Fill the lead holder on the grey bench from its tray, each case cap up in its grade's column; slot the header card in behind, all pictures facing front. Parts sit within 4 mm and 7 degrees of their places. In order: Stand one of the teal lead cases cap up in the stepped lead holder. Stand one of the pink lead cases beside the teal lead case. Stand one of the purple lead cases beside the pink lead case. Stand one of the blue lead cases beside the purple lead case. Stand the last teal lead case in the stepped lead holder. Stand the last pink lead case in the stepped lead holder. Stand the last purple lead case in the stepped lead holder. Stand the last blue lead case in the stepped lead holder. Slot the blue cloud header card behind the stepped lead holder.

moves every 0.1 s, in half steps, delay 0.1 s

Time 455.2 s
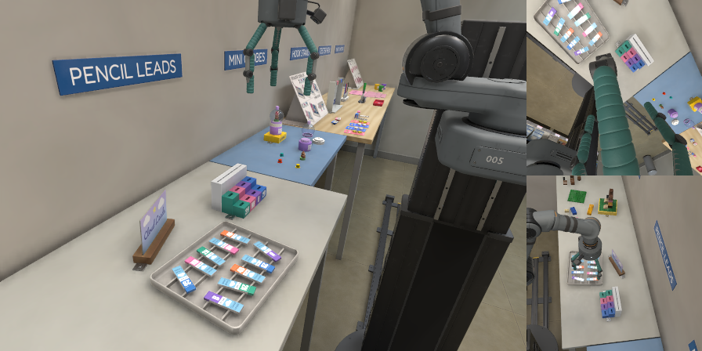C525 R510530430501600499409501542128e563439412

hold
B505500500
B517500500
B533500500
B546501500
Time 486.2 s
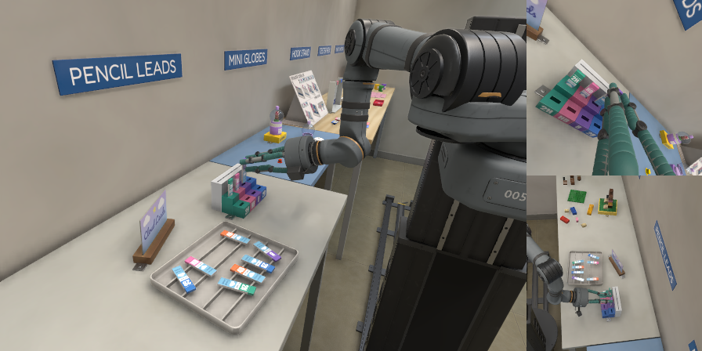C525 R494587456415535539469406514023e557503428

R500514500499498502500
R500512498
R500514500
R500518498
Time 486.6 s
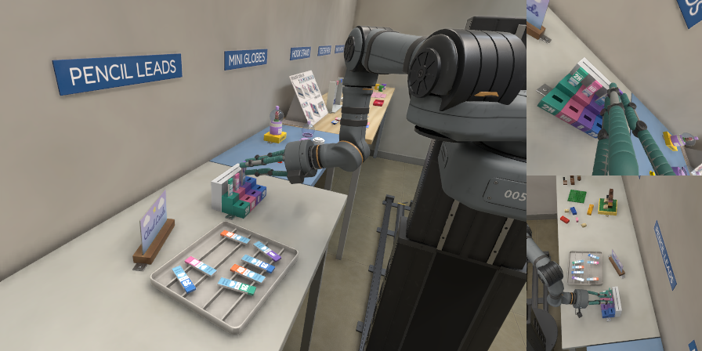C525 R493590457414534537470406515023e558506429

R500522500
R500522500
R500518500
R500512500
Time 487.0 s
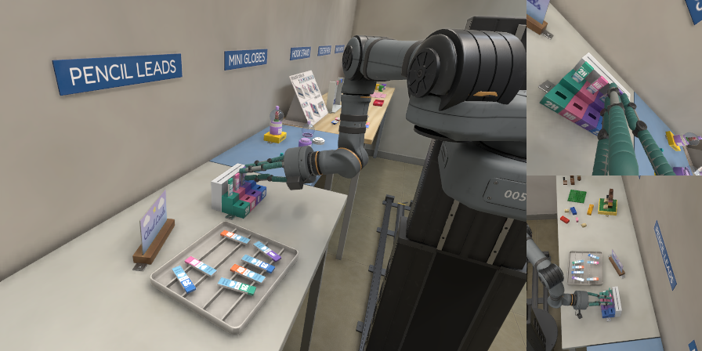C525 R493595456414534538470406515023e558510429

R500506500
hold
hold
R502500500500500498510
R502500500500500498507
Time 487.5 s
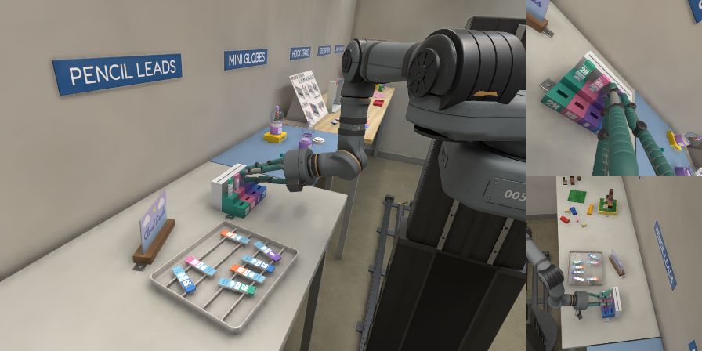C525 R493596456414534538470406515023e558512429

R500500500
hold
hold
R500500500
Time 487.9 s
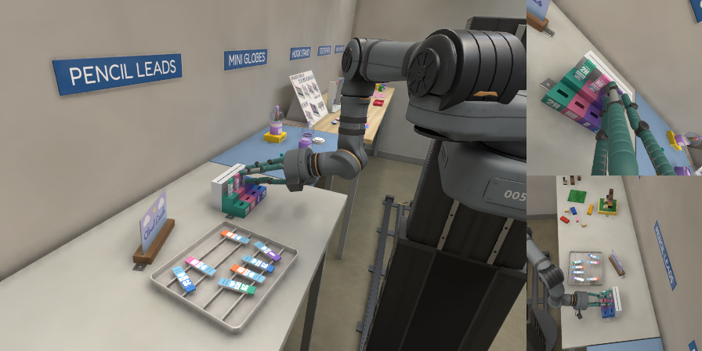C525 R494596456414535537469406515030e557511429

hold
hold
hold
hold
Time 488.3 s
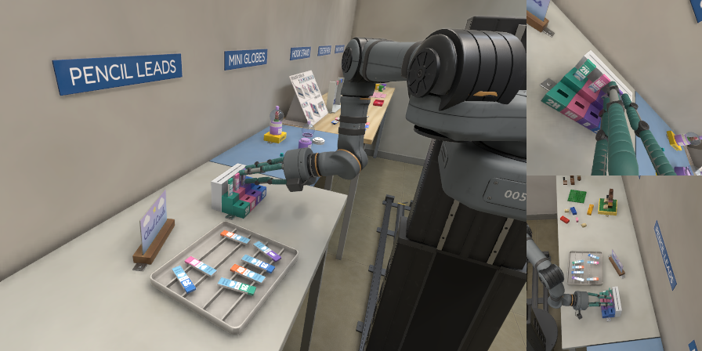C525 R494596456414535537469406515030e557511429

R507494494498500500500
R513486485497500495500
R515480468497494480500
R512480450502484465500
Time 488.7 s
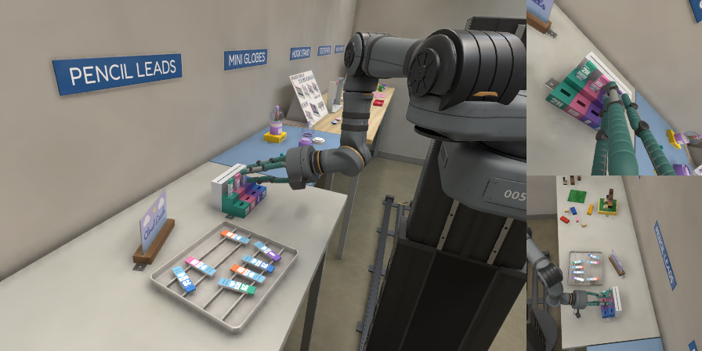C525 R495594454415538537465408516030e558509429

R507484436509472453500
R499490430518462446500
R490496426522452445500
R488498425525446449500
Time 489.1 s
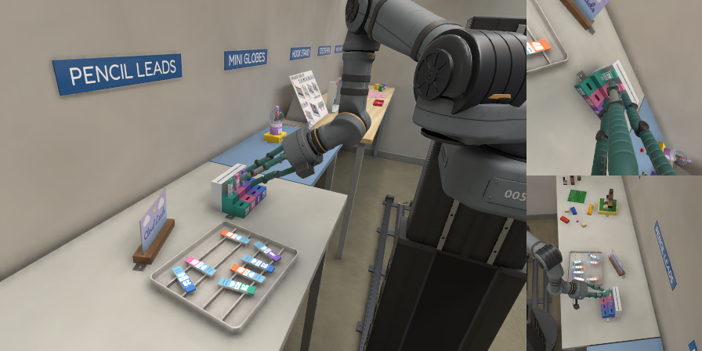C525 R497591440426563524434425497030e554487421

R486500425526442455500
R483502424527438458500
R482504424526434463500
R480506425527432467500
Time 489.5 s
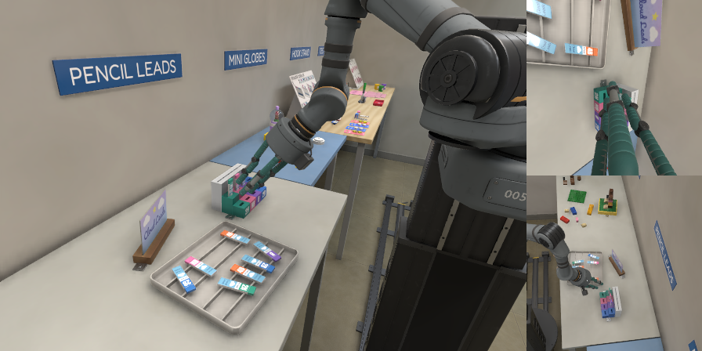C525 R494591424444582509425454452030e543473408

R478508425526430471500
R477508421524430473500
R475508422525430475500
R472510420526430479500
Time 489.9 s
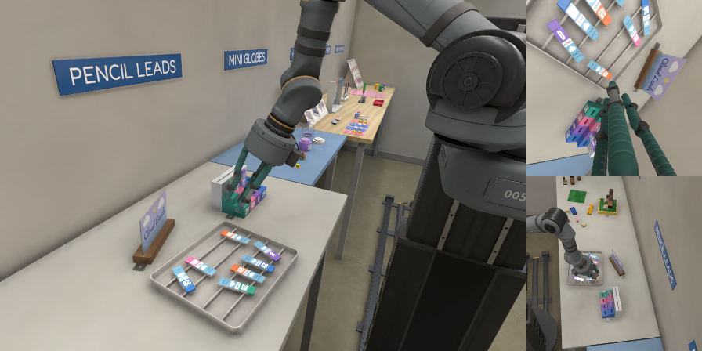C525 R489592407460592500456481412030e532469395

R472512418526428481500
R473514414527428483500
R468516413529430483500
R468518409531432484500
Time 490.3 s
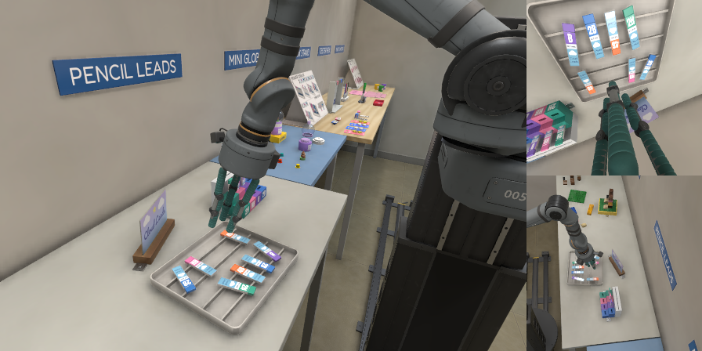C525 R484595392472596501501501400030e522468379

R463524406534436486500
R462528404535442485500
R466530418535460490500
R469530440528478497500
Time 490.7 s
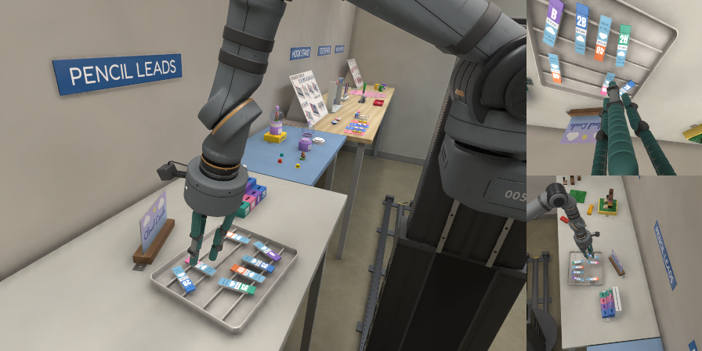C525 R475601369481597516553524418030e512473357

R478526462517490502500
R487520482509498504500
R493514498
R496508501
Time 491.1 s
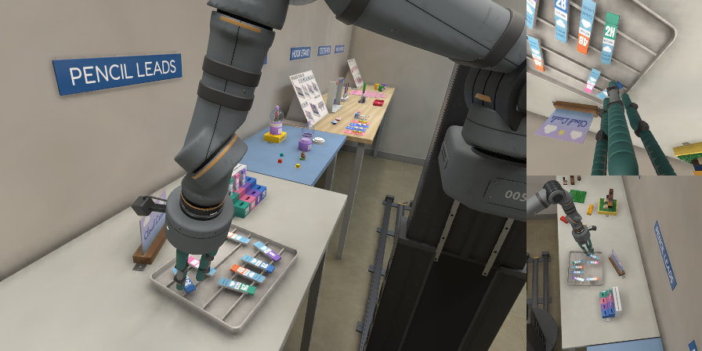C525 R471606362479594527558534426030e509481342

hold
hold
hold
hold
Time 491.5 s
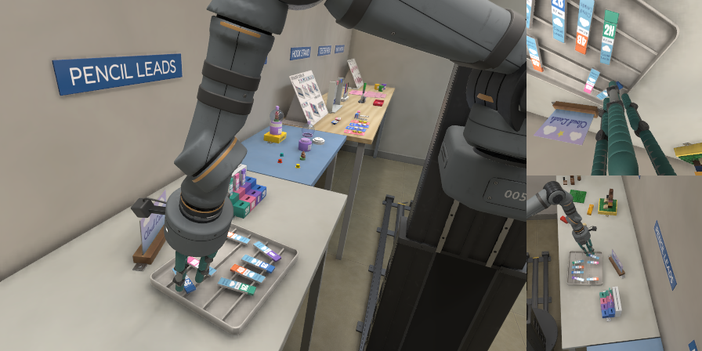C525 R471607362479594527557534425030e509483342

hold
R496498509
R490494519
R485498522
R485504522
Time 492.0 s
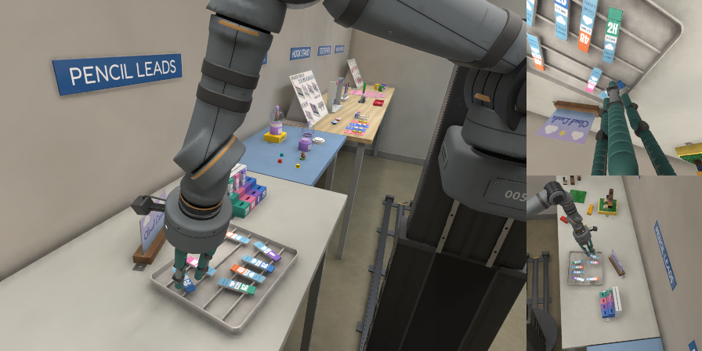C525 R470606364479594527557534425030e509482343

R489510515
R494514508
R497518503502500500500
R497518503
